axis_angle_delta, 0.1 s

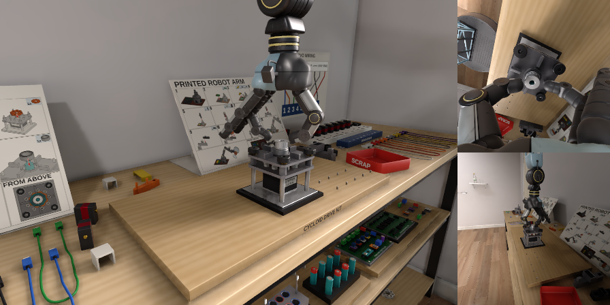R 496 314 148, 0 0 -100, 89 45 0, 37, tips 0 -31 158, 30 121 161, 0 29 161, -30 120 161. Camera 73 726 293, 80 -53 -29, -55 -83 -1

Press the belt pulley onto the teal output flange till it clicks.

gripper: 3.8; thumb: 0.0 -0.1 0.0; index: 0.0 0.3 -0.3; middle: 0.0 0.1 0.0; ring: 0.0 0.4 -0.3
